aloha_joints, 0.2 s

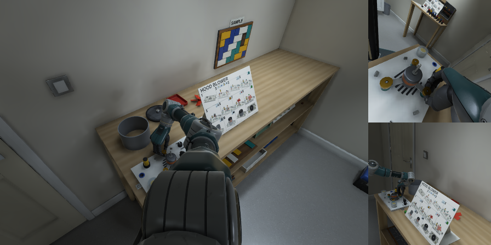R joints -9 57 27 38 89 -95 -118, 228 -619 925, -6 6 -100, 53 85 1, 13, tips 12 34 124, 24 64 125, 6 59 123, -9 40 60, -21 39 54. Torso joints 901. Base. Head -83 43. Camera 61 -92 1628, 9 -72 -68, -99 -12 0
[-0.158, 0.987, 0.473, 0.668, 1.546, -1.658, -2.052, 0.13, 0.012, 0.034, 0.124, 0.024, 0.064, 0.125, 0.006, 0.059, 0.123, -0.009, 0.040, 0.060, -0.021, 0.039, 0.054, 0.901, 0.000, 0.000, 0.000, -1.449, 0.747]

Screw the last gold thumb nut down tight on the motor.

[-0.440, 0.870, 0.713, 0.981, 1.600, -1.409, -1.600, 0.00, 0.019, 0.056, 0.115, 0.022, 0.051, 0.121, 0.006, 0.055, 0.121, -0.010, 0.040, 0.058, -0.021, 0.039, 0.053, 0.902, 0.000, 0.000, 0.000, -1.448, 0.747]
